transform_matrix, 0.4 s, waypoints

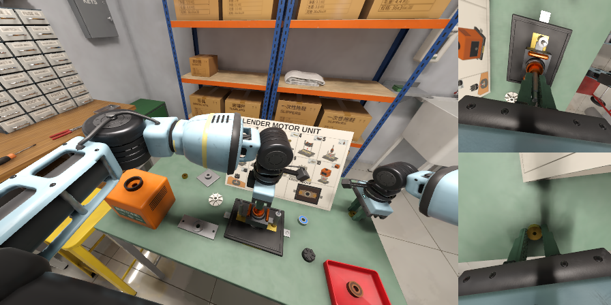R 557 -375 817, 1 1 -100, 100 2 1, 25. L 455 -23 936, 0 0 -100, -99 10 0, 11. Base. Head 12 40. Camera 186 17 1346, 75 15 -64, 20 -98 0
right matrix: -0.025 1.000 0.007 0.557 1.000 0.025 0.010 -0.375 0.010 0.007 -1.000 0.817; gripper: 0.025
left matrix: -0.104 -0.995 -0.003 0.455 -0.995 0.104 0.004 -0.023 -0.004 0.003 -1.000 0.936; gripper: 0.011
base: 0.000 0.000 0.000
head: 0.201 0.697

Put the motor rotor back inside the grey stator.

right matrix: -0.025 1.000 0.008 0.557 1.000 0.025 0.010 -0.375 0.009 0.008 -1.000 0.817; gripper: 0.000
left matrix: -0.105 -0.994 -0.006 0.455 -0.994 0.105 0.000 -0.023 0.000 0.006 -1.000 0.929; gripper: 0.000
base: -0.001 0.000 0.000
